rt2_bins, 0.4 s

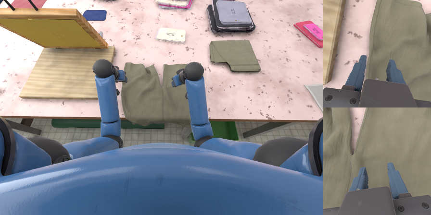R 517 -88 94, 39 16 -91, 38 -93 0, 40. L 536 229 94, 42 0 -91, 0 -100 0, 42. Base. Head 0 66. Camera 90 0 714, 41 0 -91, 0 -100 0

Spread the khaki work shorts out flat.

0 142 141 125 128 130 126 145 142 129 125 128 128 128 140 128 128 128 128 128
